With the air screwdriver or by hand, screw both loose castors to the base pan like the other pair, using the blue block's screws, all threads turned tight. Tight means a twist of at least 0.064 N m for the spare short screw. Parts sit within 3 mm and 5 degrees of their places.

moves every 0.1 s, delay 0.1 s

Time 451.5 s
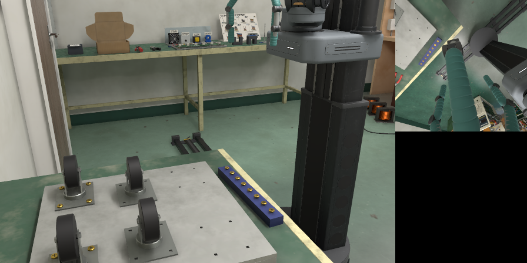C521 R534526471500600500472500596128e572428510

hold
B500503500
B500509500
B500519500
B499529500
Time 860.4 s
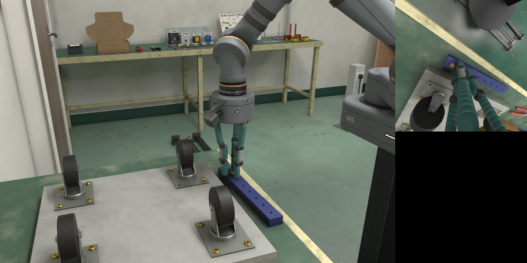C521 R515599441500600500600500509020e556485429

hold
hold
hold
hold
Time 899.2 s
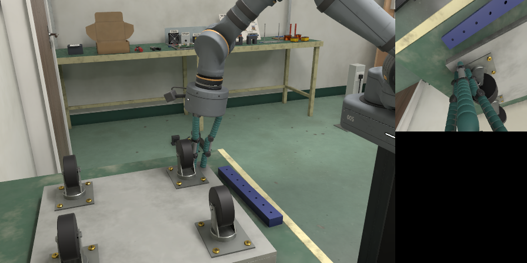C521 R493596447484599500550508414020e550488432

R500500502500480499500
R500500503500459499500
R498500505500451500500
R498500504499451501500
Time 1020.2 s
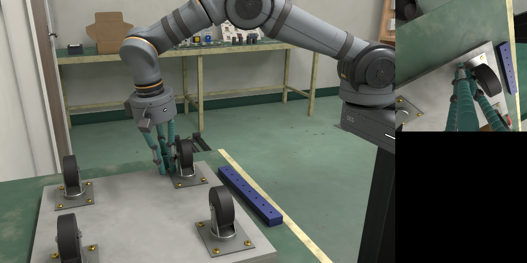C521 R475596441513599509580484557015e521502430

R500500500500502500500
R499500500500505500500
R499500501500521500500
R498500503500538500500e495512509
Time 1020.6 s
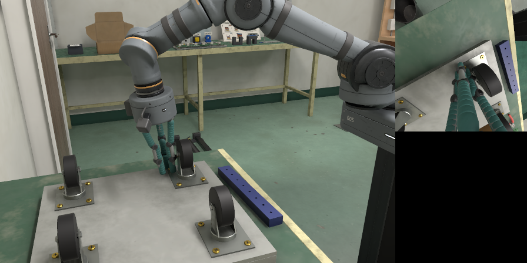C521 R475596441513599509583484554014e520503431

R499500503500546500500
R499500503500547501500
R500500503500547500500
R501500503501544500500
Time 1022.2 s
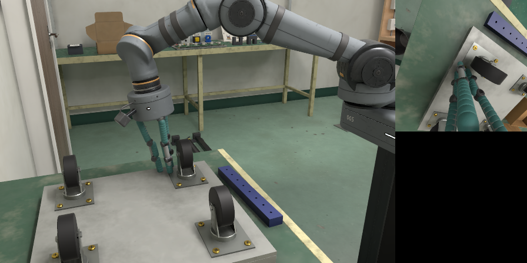C521 R474596442516599501598484510019e519506435

R502500496500455500500e507494486
R501500497500473500500
R501500499500492500481
hold
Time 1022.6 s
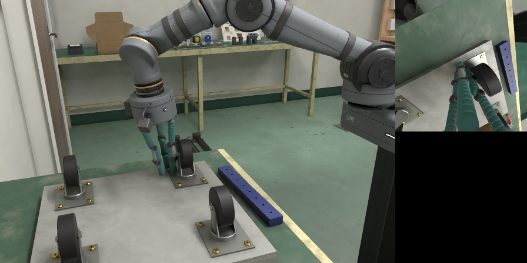C521 R475596441513599509580484558019e521503430

hold
R500500499500502500500
hold
R500500500500502500500
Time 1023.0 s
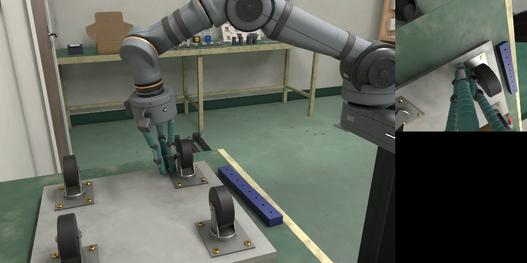C521 R475596441513599509581484556015e521503430

R500500500500505500500
R499500501500521500500
R499500502500538500500
R499500503500546500500
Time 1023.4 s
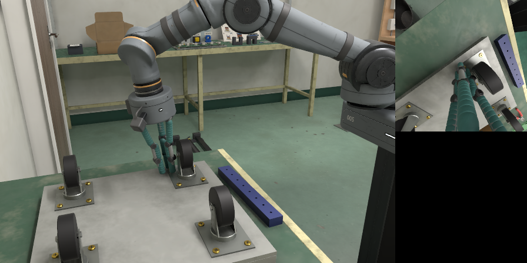C521 R475596442515599506591484537014e520504431

R499500503500548500500
R500500503500548500500
R501500503500544500500
R501500502501527500500
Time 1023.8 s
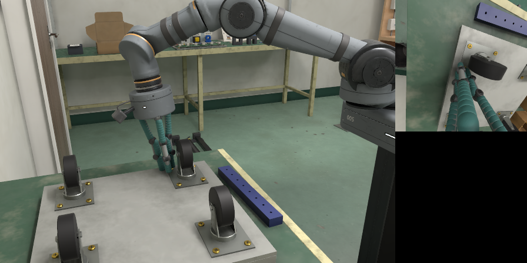C521 R475596443515599494593484468014e519507437

R500500500501507500510
R499500498501484500505
R498500497500465500500
R499500497500454500500
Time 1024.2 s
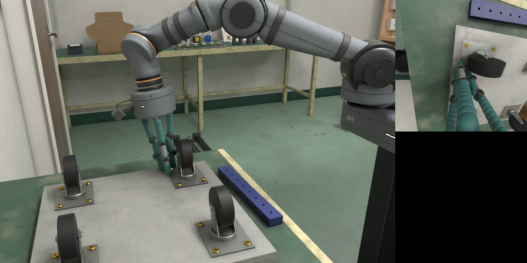C521 R475596443515599496594485470021e520507437

R500501495500449500500
R502501494500448499500e503494485
R503500496500452499500e506494486
R502500498500471500500
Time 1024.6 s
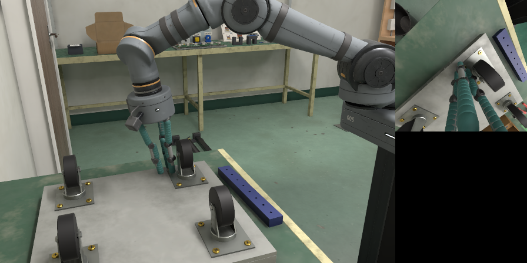C521 R475596441514599507589484543019e520505432

R501501499500490500481
R500501501
R500500500499502500500
hold
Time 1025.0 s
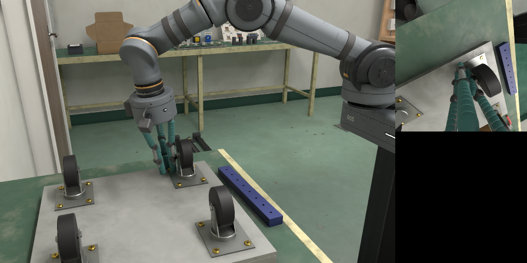C521 R475596441513599509580484558015e521503430

R499500499500502500500
hold
R499500499500505500500
R499500501500521500500
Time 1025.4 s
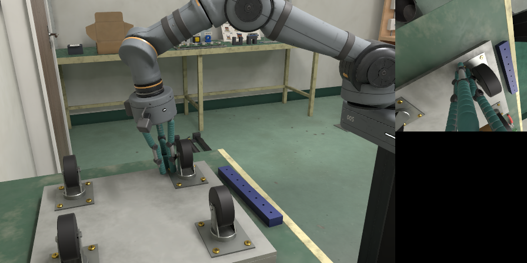C521 R475596441513599509582484555014e521503430

R498500502500539500500
R499500503500547500500
R499500503500548501500
R500500503500547501500
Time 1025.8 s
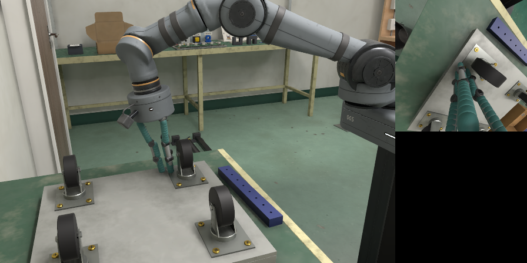C521 R475596442516599500599484503014e519506434

R500500503501544500500
R500500502501527500500
R500500500500510500510
R500500500500502500505
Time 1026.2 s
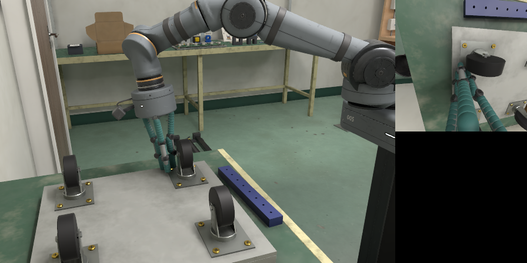C521 R475596444514599493588484454014e520507438

hold
hold
hold
hold
R498500499500479500500
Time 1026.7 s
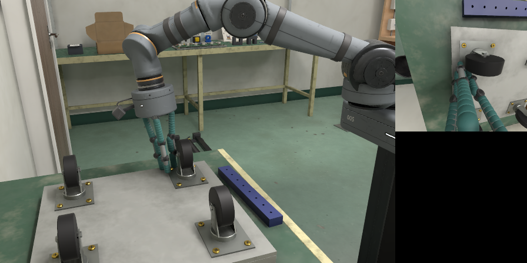C521 R475596443514599492587484453019e520507438

R498500497500458500500
R499500496500451500500
R501500495500451500500e501496486
R502500496500451500500e506495485
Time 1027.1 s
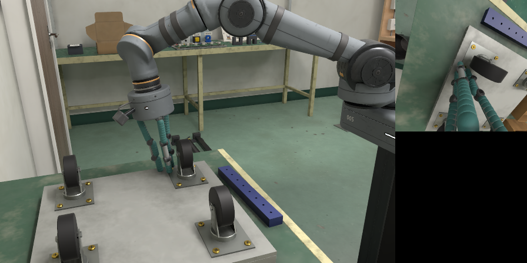C521 R474596442516599500599484501019e519506435

R502500496500455500500
R501500498500473500500
R500501500500491500481
R500501501500500500500
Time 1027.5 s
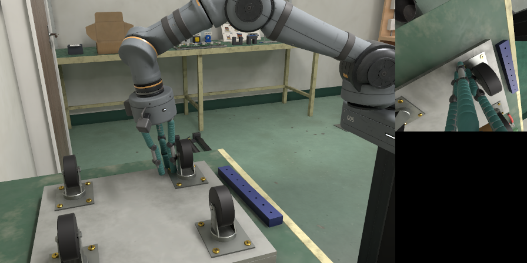C521 R475596441513599509582484556019e521503430

R500501501500502500500
R500500500500502500500
R500500500500502500500
R500500500500502500500
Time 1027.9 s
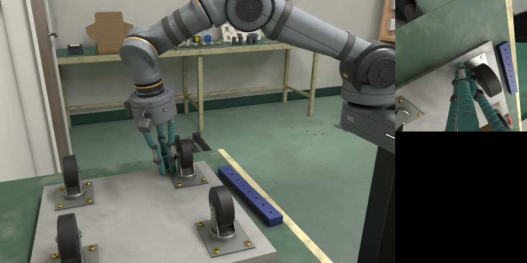C521 R475596441513599509581484557015e521503430

R500500500500505500500
R499500501500521500500
R499500503500538500500
R499500504500546500500
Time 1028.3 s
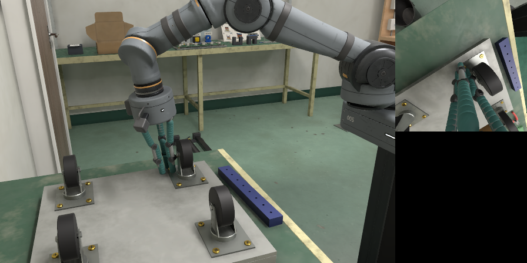C521 R475596441514599507588484544014e520504431

R500500504500548500500
R500500504500547500500
R501500503501544500500
R501500502501527500500
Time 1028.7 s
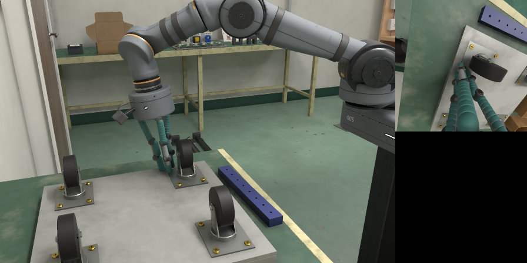C521 R475596443515599496596484477014e519507437

R500500500501506500510
R499500498501484500505
R498499497500466500500
R499500496500454500500
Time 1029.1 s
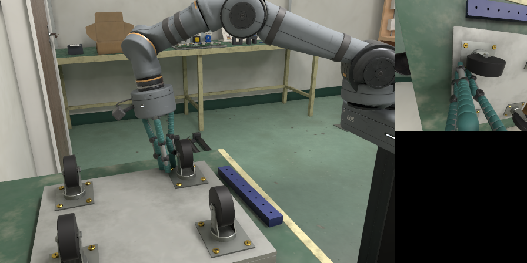C521 R475596443514599494592485464021e520507437

R500500496500449500500
R502500496500448500500e504495485
R502500496500452500500
R502500497500470500500
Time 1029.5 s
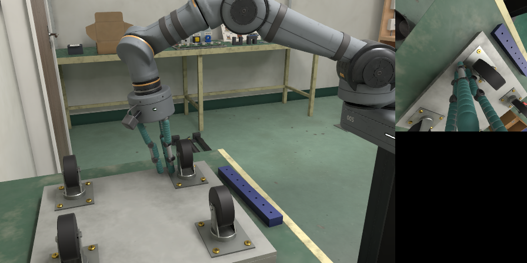C521 R475596442514599505592485535019e520505432

R500501499500490500481
R500501501500500500500
R500500501500502500500
R500500500500502500500
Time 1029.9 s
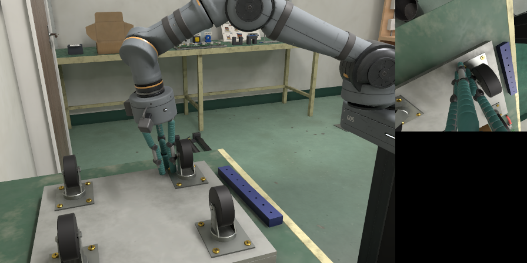C521 R475596441512599509580485558016e521503430

R500500500500502500500
R500500500500502500500
R500500500500505500500
R499500501500521500500
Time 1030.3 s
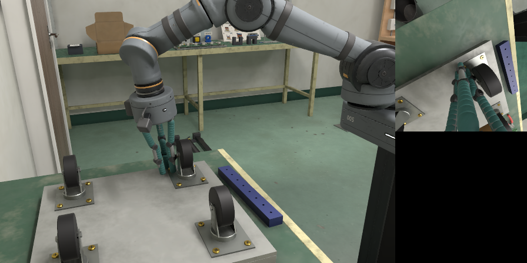C521 R475596441513599509581485556014e521503430

R499500503500539500500
R499500504500546500500
R500500504500547500500
R500500504501547500500
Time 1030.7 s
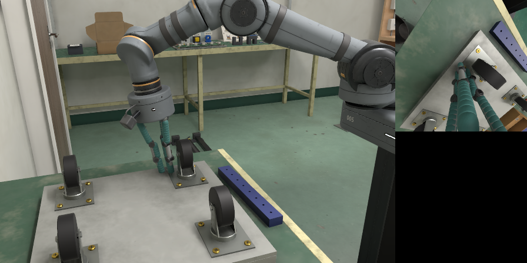C521 R475596442516599502598484512014e519506434

R501500503501544500500
R501500502500528500500
R500500500500510500510
R500500500501501499505
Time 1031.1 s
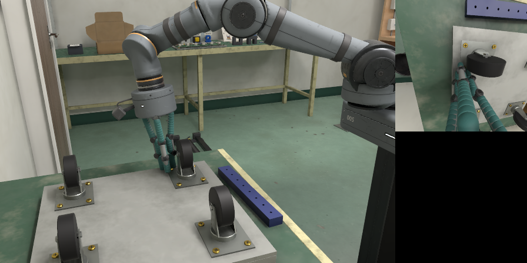C521 R475596444514599492588484455014e520507438

hold
hold
hold
hold
R499500499500479500500
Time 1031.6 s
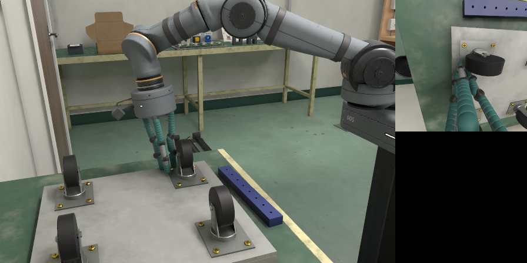C521 R475596443514599493587484454019e520507438

R498500497499459500500
R498500495500452500500e496498488
R500500496500451500500e502496486
R502500495500451500500e506493485
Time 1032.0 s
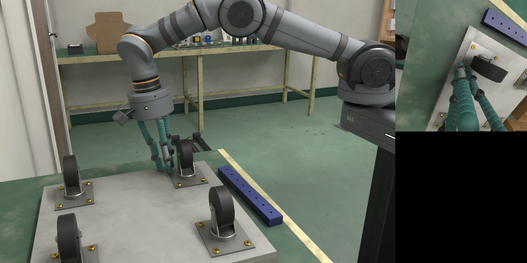C521 R474596443516599500599484500019e519506435

R502500496500455500500
R502500497499472500500
R501501500500491500481
hold
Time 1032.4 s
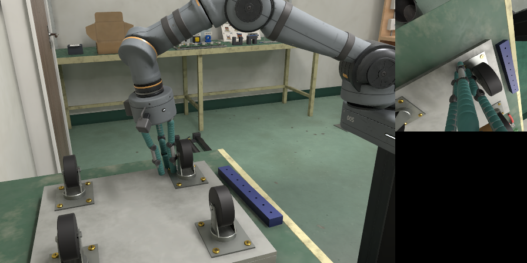C521 R475596441513599509580484557019e521503430

R500500500500502500500
R500500500
R499500500500502500500
hold
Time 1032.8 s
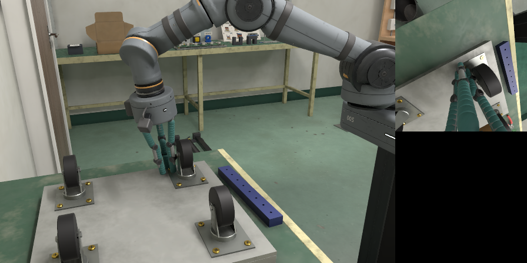C521 R475596441513599509581484557015e521503430

R499500500500505500500
R499500501500521500500
R498500503500538500500
R499500503500546500500
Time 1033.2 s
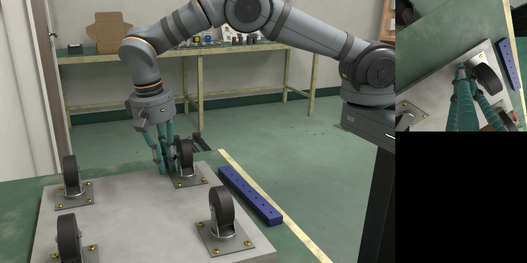C521 R475596441514599508588484544014e520504431

R499500504500548501500
R500500504500548501500
R500500503501544500500
R500500502501527500500
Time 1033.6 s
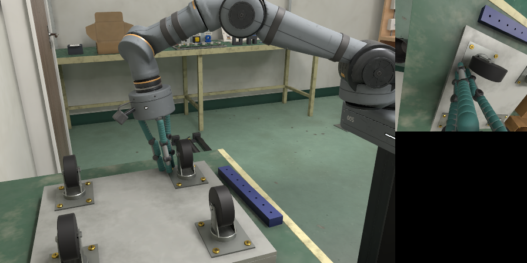C521 R475596443515599496596484476014e519507437

R500500500500506500510
R498500499500484500505
R498499497500466500500
R499500496500454500500
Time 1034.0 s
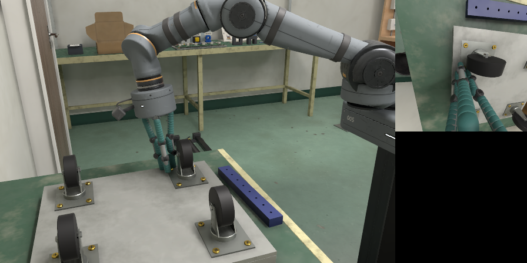C521 R475596443514599494592484464018e520507438

R501500495501449500500e501497484
R502500496500448500500
R502500496500452500500
R501500498500471500500
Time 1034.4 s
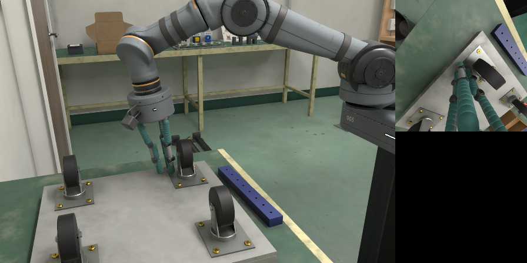C521 R475596441515599506592484535019e520505432

R501501499500490500481
R500501501500500500500
hold
R500500500500502500500
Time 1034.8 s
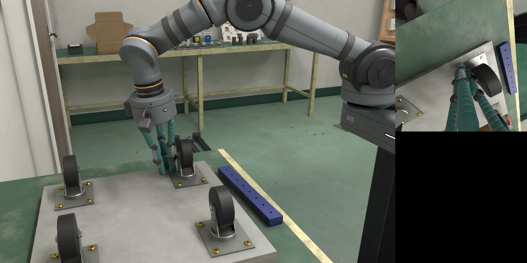C521 R475596441513599509580484558016e521503430

R500500500500502500500
R500500500500502500500
R500500500500505500500
R499500502500521500500
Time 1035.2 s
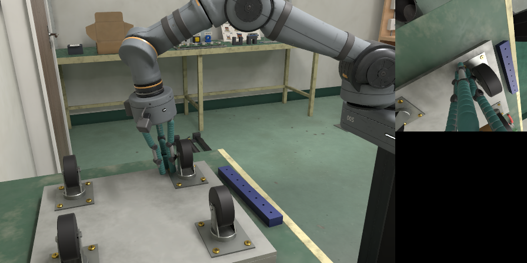C521 R475596441513599509581484556014e521503430

R499500503500538500500
R499500504500546500500
R500500504500548500500
R501500504501547500500
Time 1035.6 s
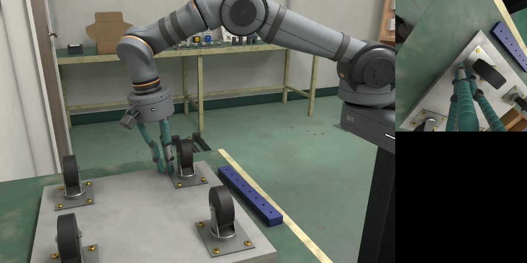C521 R474596442516599502598484512014e519506434

R501500503501544500500
R501500502501527500500
R500500500501509500510
R500500500500502500505
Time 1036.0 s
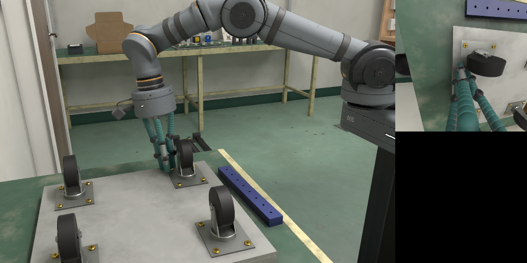C521 R475596444514599492588484455014e520507438

hold
hold
R500501500501499499500
hold
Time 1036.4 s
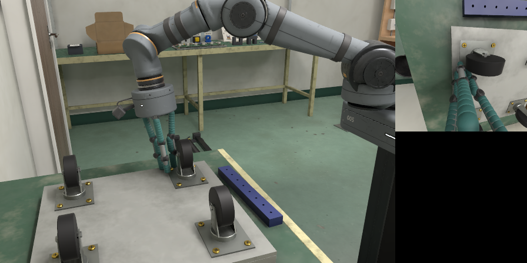C521 R475596444513599492587484453019e520507438

R500501500500500500500
hold
hold
R499500498500479500500
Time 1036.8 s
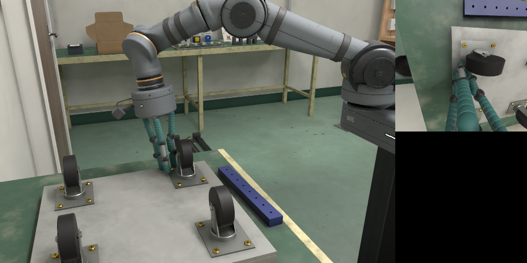C521 R475596444514599493587485454019e520507438

R498500497500459500500
R498500496500451500500e497499488
R500500496500451500500
R502500495500451500500
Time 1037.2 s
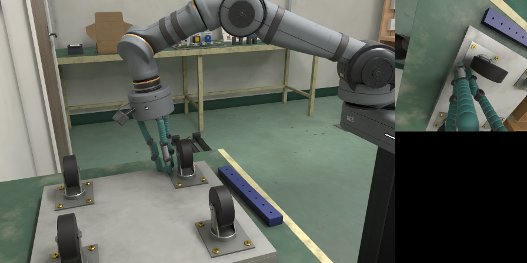C521 R474596443515599500599485501019e519506435

R502500496500455500500
R502500497500473500500
R501500499500491500481
R500501501500500500500
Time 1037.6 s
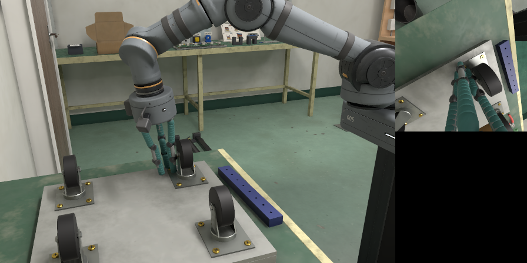C521 R475596441512599509581485557019e521503430

hold
R500500500500502500500
R500500500500502500500
R500500500500502500500
